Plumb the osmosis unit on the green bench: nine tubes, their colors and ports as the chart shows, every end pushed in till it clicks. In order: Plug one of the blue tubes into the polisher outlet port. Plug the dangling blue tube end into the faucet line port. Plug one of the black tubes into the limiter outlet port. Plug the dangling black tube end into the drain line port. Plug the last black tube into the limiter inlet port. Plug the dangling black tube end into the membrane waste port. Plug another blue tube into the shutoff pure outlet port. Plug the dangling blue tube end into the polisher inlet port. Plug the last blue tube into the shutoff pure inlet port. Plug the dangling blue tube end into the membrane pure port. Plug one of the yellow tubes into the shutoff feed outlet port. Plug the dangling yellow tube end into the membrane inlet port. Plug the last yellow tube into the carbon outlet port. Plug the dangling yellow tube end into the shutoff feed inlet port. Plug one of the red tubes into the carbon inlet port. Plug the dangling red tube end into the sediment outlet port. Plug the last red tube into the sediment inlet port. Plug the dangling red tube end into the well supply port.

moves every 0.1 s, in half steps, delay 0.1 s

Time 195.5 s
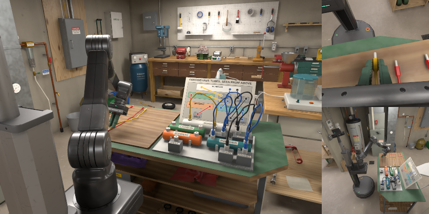C520 R432622524471582451414500551013e438515486

R534392471522538455500
R538388468525544454500
R538388468527548455500
R538386468529550459500
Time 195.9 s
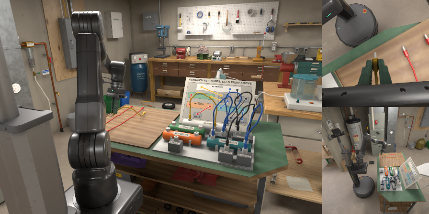C520 R439598518490596474437514576013e437495459

R538386468530550462500
R542392466527552467500
R547400464524554472500
R557410463514558478500
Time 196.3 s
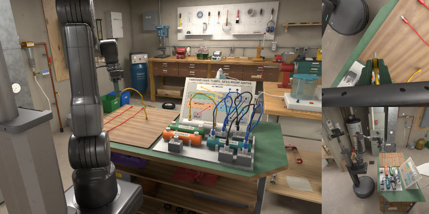C520 R448574511511599495475507597013e439484430

R564420458506564485500
R570428456500566488500
R573432454497566489500
R577440451496566486500
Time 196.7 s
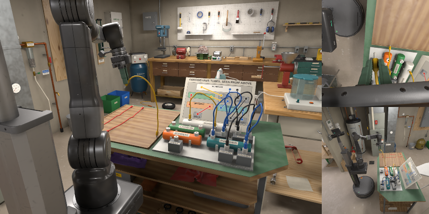C520 R462556502519598492524503597013e442483417

R581448449497564485500
R589460446499558481500
R595476443502552476500
R597494444504546472500
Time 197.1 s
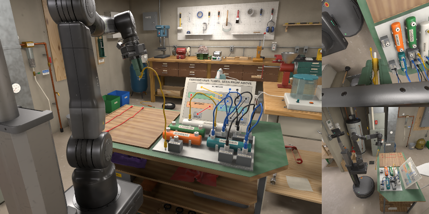C520 R481546490525595482565497576013e443482413

R593510451504536472500
R579530468500522475500
R561548485496508477500
R544564504494496478500
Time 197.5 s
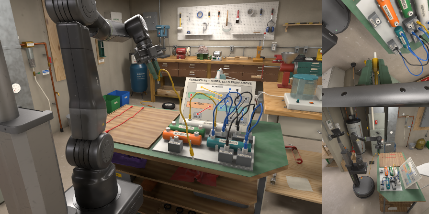C520 R498548481537590477579483559013e443482411

R533576518490488481500
R528580524487486482500
R528580524486484483500
R530576524487482486500
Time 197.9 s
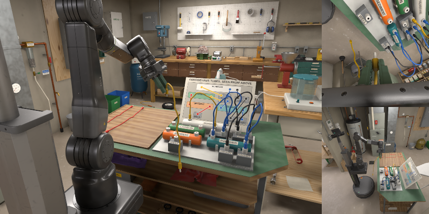C520 R507566485553581473571475566013e445483420

R536572526488480489500
R547562531488478493500
R556552535488474498500
R563546539487468499500
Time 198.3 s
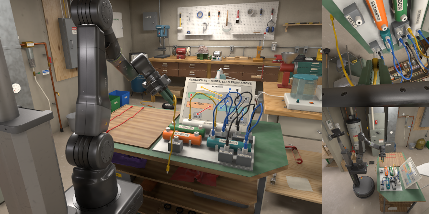C520 R515579490562574474560477577013e449486435

R566542541486466501500
R569538540485466503500
R570538543486466501500
R570538543486466501500
